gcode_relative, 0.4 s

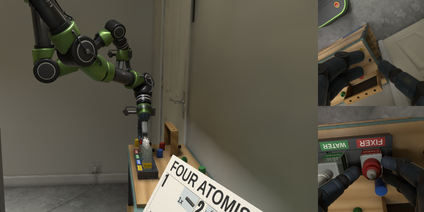R 496 79 914, 0 0 -100, 0 100 0, 27, tips 0 -23 145, 12 21 147, -12 22 146. L 425 341 1141, 0 0 -100, 58 82 0, 17, tips 0 18 145, 12 -17 147, -12 -16 146. Base. Camera 370 -1088 1251, 16 97 -16, 99 -15 3

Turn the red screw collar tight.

T1 G91 G1 X-0.5 Y0.0 Z0.1 A-0.1 B0.2 C0.1 S17.1
T1 M100 (thumb) 0.0 3.9 0.1
T1 M100 (index) 0.0 -4.2 0.4
T1 M100 (middle) 0.0 -4.6 0.0
T2 G91 G1 X0.0 Y0.0 Z0.0 A0.0 B0.0 C0.0 S17.1
